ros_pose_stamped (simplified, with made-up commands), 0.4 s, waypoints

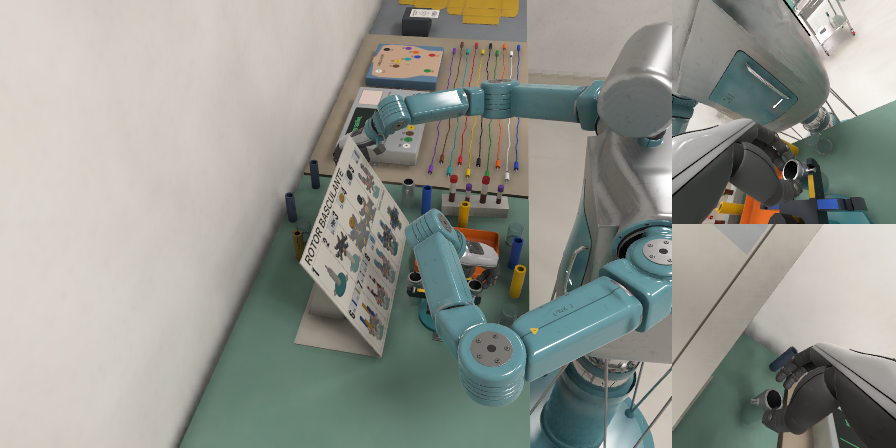R 682 -253 94, 3 -1 -100, 98 -22 3, 41, tips 15 19 125, 24 74 126, 7 75 126. L 338 110 121, 1 -13 -99, 86 50 -6, 24, tips 15 -27 124, 25 -66 125, 6 -64 125. Base. Camera 376 916 1020, 22 -70 -68, -97 -25 -6
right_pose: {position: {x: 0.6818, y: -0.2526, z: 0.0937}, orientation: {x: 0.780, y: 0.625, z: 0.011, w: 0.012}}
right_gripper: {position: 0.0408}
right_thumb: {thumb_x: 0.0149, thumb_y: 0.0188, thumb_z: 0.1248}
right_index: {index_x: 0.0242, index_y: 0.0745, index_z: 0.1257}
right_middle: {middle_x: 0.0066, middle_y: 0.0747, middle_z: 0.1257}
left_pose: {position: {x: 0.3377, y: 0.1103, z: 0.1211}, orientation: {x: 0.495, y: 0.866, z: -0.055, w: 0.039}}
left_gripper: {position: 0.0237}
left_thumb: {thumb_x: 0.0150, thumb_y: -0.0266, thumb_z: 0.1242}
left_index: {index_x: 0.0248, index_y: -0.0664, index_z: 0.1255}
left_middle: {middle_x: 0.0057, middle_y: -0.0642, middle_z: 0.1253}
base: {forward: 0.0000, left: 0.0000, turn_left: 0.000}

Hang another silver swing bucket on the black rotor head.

right_pose: {position: {x: 0.6817, y: -0.2529, z: 0.0802}, orientation: {x: 0.780, y: 0.625, z: 0.011, w: 0.013}}
right_gripper: {position: 0.0246}
right_thumb: {thumb_x: 0.0149, thumb_y: 0.0251, thumb_z: 0.1248}
right_index: {index_x: 0.0242, index_y: 0.0645, index_z: 0.1257}
right_middle: {middle_x: 0.0066, middle_y: 0.0648, middle_z: 0.1257}
left_pose: {position: {x: 0.3377, y: 0.1111, z: 0.1378}, orientation: {x: 0.494, y: 0.867, z: -0.055, w: 0.039}}
left_gripper: {position: 0.0312}
left_thumb: {thumb_x: 0.0149, thumb_y: -0.0226, thumb_z: 0.1242}
left_index: {index_x: 0.0250, index_y: -0.0698, index_z: 0.1256}
left_middle: {middle_x: 0.0057, middle_y: -0.0684, middle_z: 0.1255}
